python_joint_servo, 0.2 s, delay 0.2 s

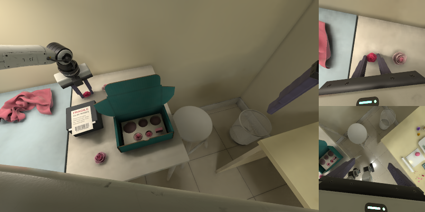R joints 99 68 -66 135 -71 111 -85, 312 -276 318, 12 -6 -99, -42 -91 0, 128. L joints 88 49 -119 69 -90 56 -114, 554 437 16, 12 12 -99, 68 -73 0, 38. Torso joints 390. Base. Head 7 55. Camera 141 9 568, 57 7 -82, 13 -99 0
right.servo_j([1.732, 1.189, -1.144, 2.356, -1.245, 1.933, -1.489])
right.gripper.move(0.128)
left.servo_j([1.530, 0.863, -2.082, 1.202, -1.563, 0.979, -1.998])
left.gripper.move(0.038)
torso.move(0.390)
base.move(0.000, 0.000, 0.000)
head.move(0.127, 0.962)

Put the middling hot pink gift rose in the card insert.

right.servo_j([1.727, 1.191, -1.147, 2.361, -1.251, 1.928, -1.488])
left.servo_j([1.659, 0.937, -2.116, 1.359, -1.583, 1.052, -1.946])
left.gripper.move(0.035)
torso.move(0.392)
